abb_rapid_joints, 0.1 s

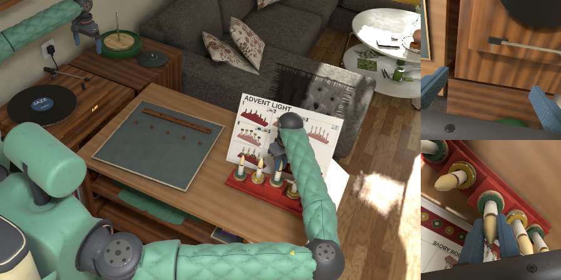R joints 103 65 -95 102 -84 96 160, 752 -450 176, 0 0 -100, -84 55 0, 18. L joints 111 57 -97 76 98 -102 20, 860 544 291, 0 0 -100, 0 100 0, 110. Torso joints 492. Camera -398 -708 1361, 66 32 -69, 49 -87 6
T_ROB_R: MoveAbsJ [102.8,65.3,-94.6,102.1,-83.6,95.7,160.2], vmax, fine, tool0;
T_ROB_R: g_MoveTo 17.7;
T_ROB_L: MoveAbsJ [110.5,56.6,-97.0,76.1,98.4,-102.2,19.7], vmax, fine, tool0;
T_ROB_L: g_MoveTo 110.0;
Set_torso [492.0];

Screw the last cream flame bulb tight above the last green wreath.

T_ROB_R: MoveAbsJ [102.8,65.4,-94.6,102.2,-83.8,95.5,160.1], vmax, fine, tool0;
T_ROB_R: g_MoveTo 32.7;
